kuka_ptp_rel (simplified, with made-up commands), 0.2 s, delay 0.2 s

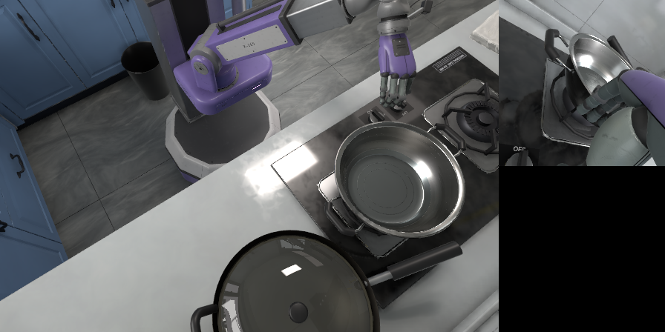R joints -32 127 126 -36 -96 41, 593 210 948, 13 -6 -99, 91 -40 14, 60, tips 15 10 122, 21 85 123, 4 85 123, -13 85 120, -27 87 105. Torso joints 264. Camera 814 -334 1574, -36 21 -91, 56 83 -3

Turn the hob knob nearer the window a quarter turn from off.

PTP_REL {A1 0.13, A2 -1.19, A3 -5.2, A4 1.25, A5 0.10, A6 0.74}
GRIP(59.9)
